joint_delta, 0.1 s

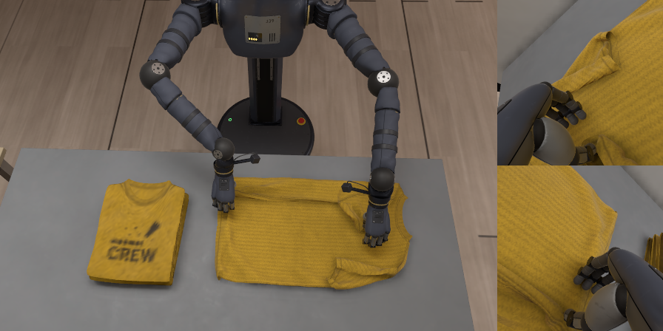R joints 94 20 -118 77 -110 51 -110, 648 -91 837, -13 0 -99, 99 0 -13, 36, tips 15 21 125, 21 72 126, 4 72 126, -12 72 122, -28 74 109. L joints 83 33 -104 40 94 -40 10, 754 361 841, -3 0 -100, -100 0 3, 35, tips 15 -21 125, 21 -71 125, 4 -72 125, -13 -73 122, -27 -75 109. Torso joints 655. Base. Camera 1239 54 2179, -48 -6 -88, -5 100 -4

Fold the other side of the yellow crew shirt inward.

R507497501491483493506501t500500500i500500500m500500500r500499501l500500500 L505504504505487523508499t500501500i500500500m500500500r500500500l500501500 B500500500
